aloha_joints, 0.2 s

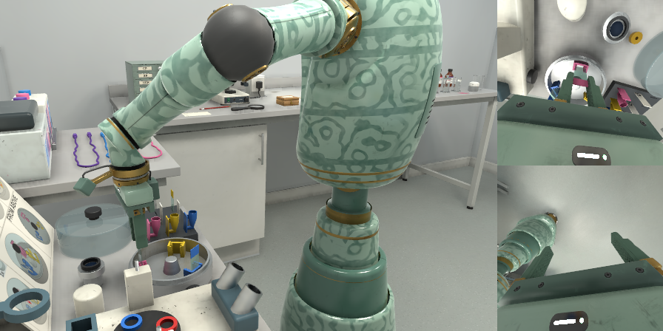R joints 84 12 86 119 52 125 7, 185 -570 290, 0 0 -100, 0 -100 0, 110. L joints 39 87 -68 101 101 -70 89, 318 503 106, -2 -2 -100, 80 -60 0, 25. Torso joints 400. Base. Camera -139 1014 483, 38 -86 -33, -91 -41 1
[0.685, 1.514, -1.185, 1.771, 1.756, -1.216, 1.549, 0.23, 1.468, 0.202, 1.494, 2.074, 0.905, 2.183, 0.115, 1.00, 0.400, 0.000, 0.000, 0.000]

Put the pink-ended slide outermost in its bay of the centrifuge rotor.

[0.684, 1.509, -1.185, 1.766, 1.754, -1.215, 1.548, 0.20, 1.468, 0.202, 1.494, 2.074, 0.905, 2.183, 0.115, 1.00, 0.400, 0.000, 0.000, 0.000]
